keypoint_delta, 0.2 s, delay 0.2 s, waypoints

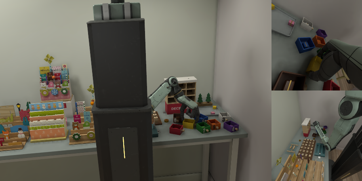R 303 741 1517, -4 100 -8, 91 1 -41, 40, tips 19 16 149, 19 97 150, 8 54 76, -13 52 67. Base. Camera 781, -2 33 94, 100 5 0

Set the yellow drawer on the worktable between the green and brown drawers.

R500500500493499503507499497t500493500i500507500m500500500r500500500 B500500500
